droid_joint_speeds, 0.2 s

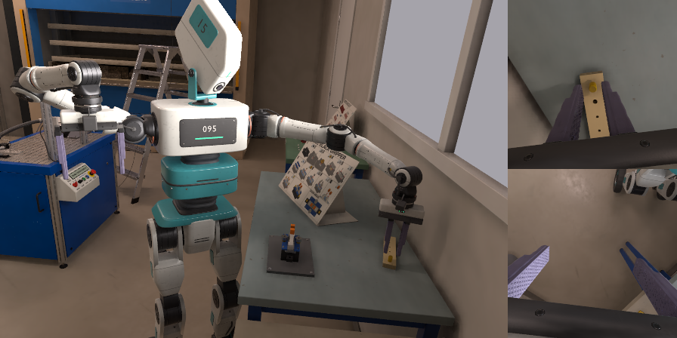R joints 17 117 11 121 -52 99 -148, 284 -370 326, 0 0 -100, 0 100 0, 128. L joints 89 46 -104 42 -79 80 -49, 573 492 62, 0 0 -100, -71 -71 0, 29. Torso joints 404. Base. Camera 1279 -382 678, -84 42 -33, 42 90 6

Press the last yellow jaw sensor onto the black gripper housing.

[-0.01, 0.01, 0.01, 0.00, 0.00, -0.01, 0.00, 0.00, -0.07, -0.03, 0.01, -0.04, 0.01, -0.05, -0.01, 0.78, 0.000, 0.000, 0.000, 0.00]
